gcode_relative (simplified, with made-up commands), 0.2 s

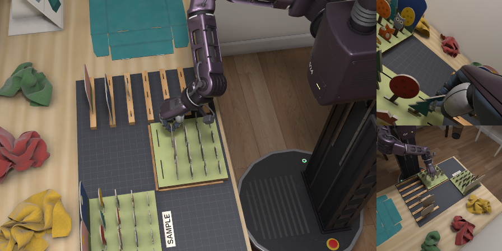R 503 -7 107, 5 0 -100, 99 -11 5, 0, tips 13 33 105, 14 44 105, 6 37 57, -9 34 51, -18 34 46. Base. Camera 571 720 1206, -9 -55 -83, -99 16 0

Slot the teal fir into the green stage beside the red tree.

G91 G1 X0.0 Y0.1 Z-2.2 A0.0 B0.0 C0.0 S0.2
